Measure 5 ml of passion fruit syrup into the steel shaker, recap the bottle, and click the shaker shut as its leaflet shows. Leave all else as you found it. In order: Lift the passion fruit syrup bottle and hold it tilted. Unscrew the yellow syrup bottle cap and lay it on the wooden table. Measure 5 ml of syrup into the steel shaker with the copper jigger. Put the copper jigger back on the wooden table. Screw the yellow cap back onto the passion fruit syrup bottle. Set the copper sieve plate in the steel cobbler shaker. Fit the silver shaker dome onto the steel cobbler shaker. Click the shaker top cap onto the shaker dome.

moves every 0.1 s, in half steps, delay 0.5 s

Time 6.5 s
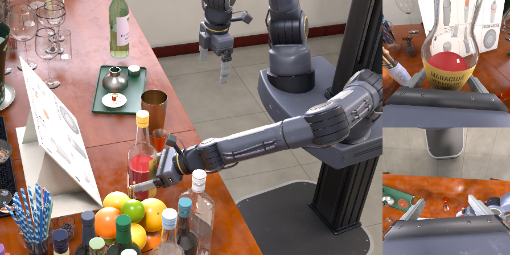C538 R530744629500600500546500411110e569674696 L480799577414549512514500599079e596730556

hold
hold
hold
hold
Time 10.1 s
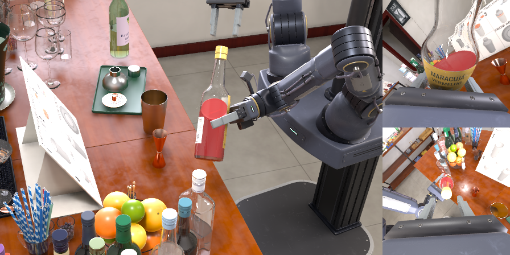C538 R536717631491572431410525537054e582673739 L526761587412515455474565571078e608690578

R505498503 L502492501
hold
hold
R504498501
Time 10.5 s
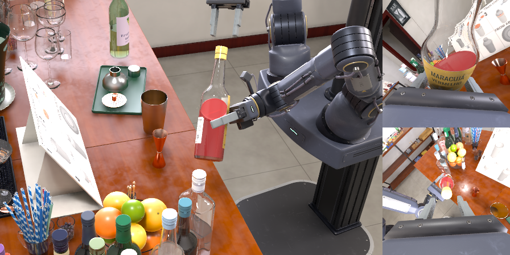C538 R536717631491572431410525537054e582673739 L526761587412515455474565571078e608690578

hold
R502498501
R499504496
R499512489
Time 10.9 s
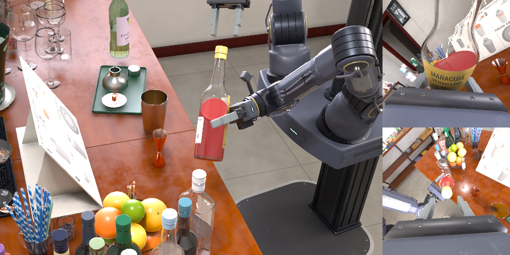C538 R536717631491571431410525537054e582674739 L526761587412515455474565571078e608690578

R497520481
R495526474502502501500
R496526474
R500522477499500502460
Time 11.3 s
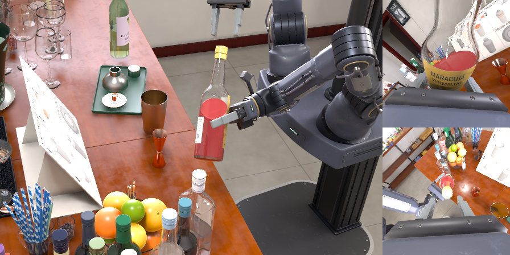C538 R536717631491572431410525536054e582673739 L526761587412515455474565571078e608690578

R500516484499500502460
R501510490500500500460
hold
R502500501498500499460
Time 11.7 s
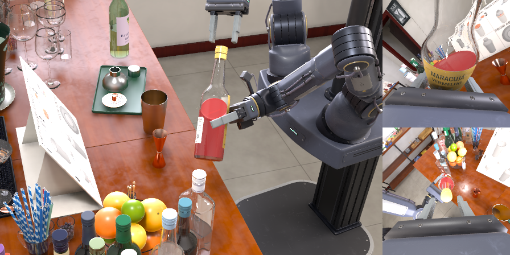C538 R535722626491572431411524537054e581672732 L526761587412515455474565571078e608690578

R501498502498500499463
hold
hold
R504498501499500502500
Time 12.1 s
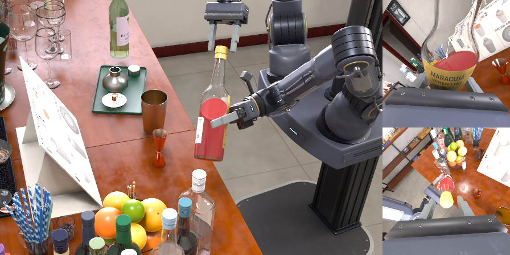C538 R534725623491572431410524537044e581671729 L526761587412515455474565571078e608690578

hold
R501498502
R501498502
hold
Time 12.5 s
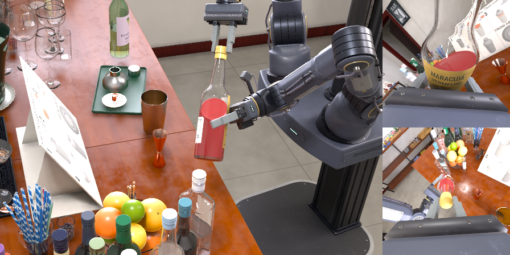C538 R534725623491572431410524537031e581671729 L526761587412515455474565571078e608690578

hold
R502498501502482517500 L504496501498502499500
R501498502505462535500 L503496503499504496500
R501496502508442556500 L501496504498510491500
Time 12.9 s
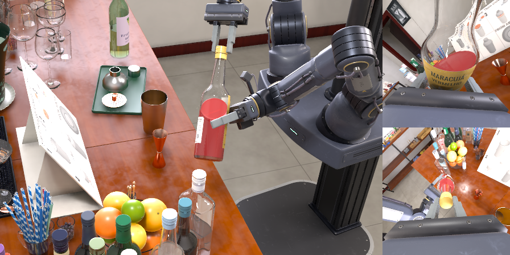C538 R534725623491572431410524537031e581671729 L526761587412515455474565571078e608690578

R503496503508426570500 L501496504497514489500
R506498502511420577500 L503496503497514489500
R503496503511420577500 L503496503497512489500
R503498503511418577500 L501494502496510491500
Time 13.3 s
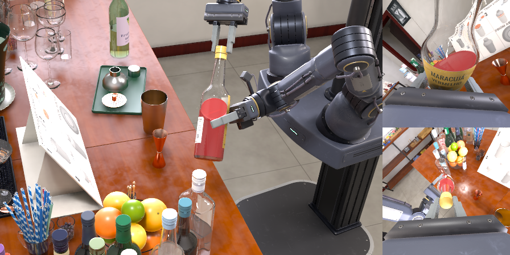C538 R534725623491572431406517530031e581671729 L526761587412515454474565571078e609690578

R501498502511418577500 L501496502496510491500
R503498503511418577500 L501496502497512489500
R503498503511420575500 L504494501497510489500
R503498503513418578500 L503494503497510489500
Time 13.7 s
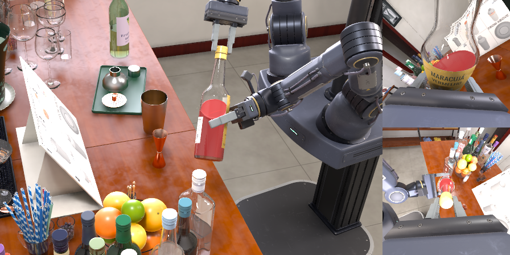C538 R534725623491572431408467478031e580672730 L526761588410522463486567573078e616686578

R503498503513420578500 L501496502497510489500
R501498502513420578500 L502496501496510491500
R501500502511420577500 L502496501497510489500
R501498504513420578500 L503496503497510489500
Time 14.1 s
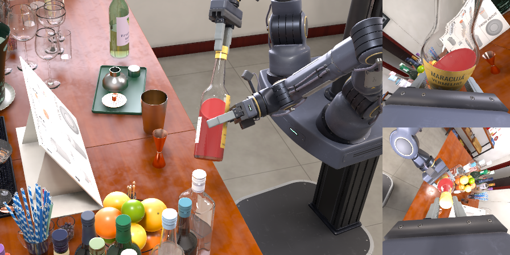C538 R534725623491572431467432434031e579672731 L526761588409529471498569572078e622683579

R503498505513420578500 L503494503496510491500
R501498502512420580500 L504496501497510489500
R501498502512420580500 L502494501497510489500
R501498504513420578500 L503496503499510489500
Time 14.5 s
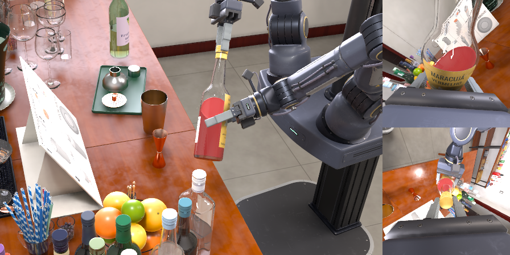C538 R534725623491572431547442434031e579672731 L526762588409536478510569571078e627681581

R501498504511420577500 L504496501497508489500
R501498502511420577500 L504496501497510489500
R501496502511422577500 L504496501499510489500
R501496502510420579500 L506494502499510489500
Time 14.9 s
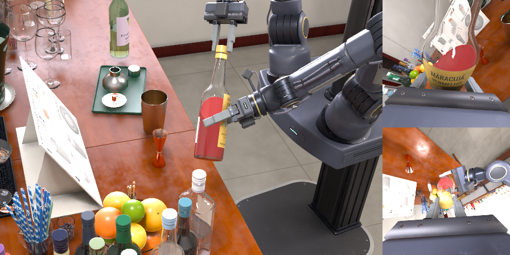C538 R534725623491572431599496484031e578672731 L526762589411544486523569568078e630680582

R501498504510420579500 L506496502499510489500
R501496504510420579500 L503496503496510491500
R501496502510420579500 L503496503498510491500
R501496502509422577500 L503494503498512491500
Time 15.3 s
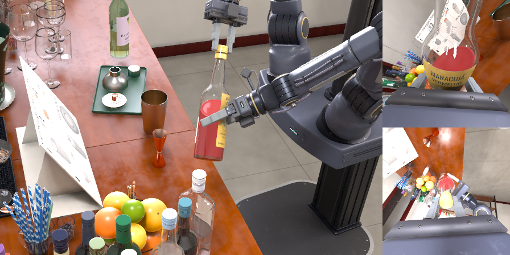C538 R534725623492572431583543535031e578672732 L526762589414550492533568566078e633679583

R501498502508424572500 L506496502497510489500
R501496504506442555500 L503494503498508493500
R503494503503466534500 L503494503499504498500
R505494505502484517500 L504494499498502499500
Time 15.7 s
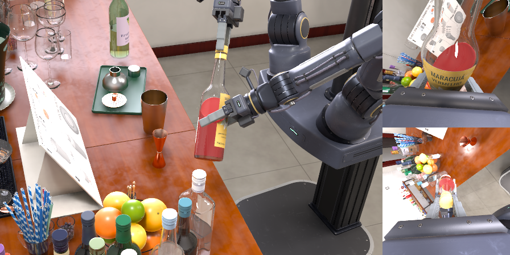C538 R534725623491572432515569571031e577673732 L526763589418557498544565562078e634678585

R504492509
hold
hold
hold
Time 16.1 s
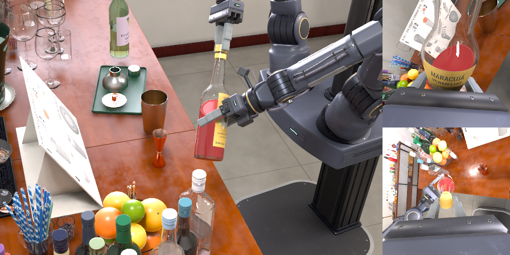C538 R534724624491572431448556565031e577673733 L526763589422562503552562558078e634678586

R501498502
hold
R503494505
R504488509
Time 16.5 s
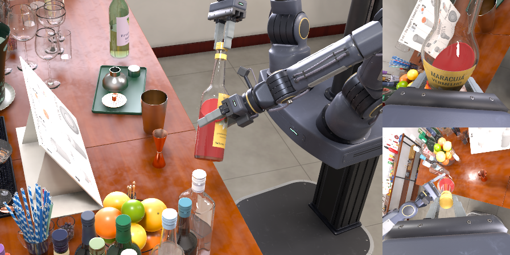C538 R534723625490572431446554564031e578673734 L526763589422563503553562558078e634678586

R503486519
R503486528502502499500
R499508529508504494500 L505492497499496504500
R492544521515508490500 L507490487498492508500
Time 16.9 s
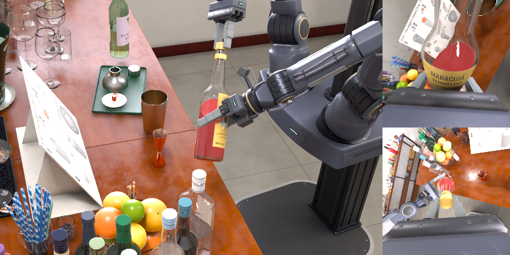C538 R534723625490572431446554564031e578673734 L526763589422563503553562558078e634678586

R486582513520514487500 L509490475499486510500
R481608508524518486500e472494451 L511490466500480515500
R480618507525518484500e467496437 L516490465500476516500
R480618505526518486500 L516490463500476516500
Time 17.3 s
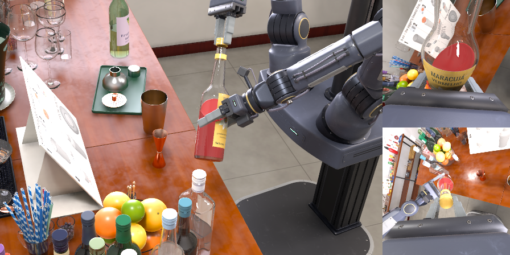C538 R534722629491574433448554566031e580673736 L526763589422562502551563558078e634678586

R480618507526520488500 L514490471500482515500e508510484
R480620507526520486500 L509492480499488510500e504510485
R480618505526520488500 L507494489498492506500e500504494
R478618506525522490500 Le498500501
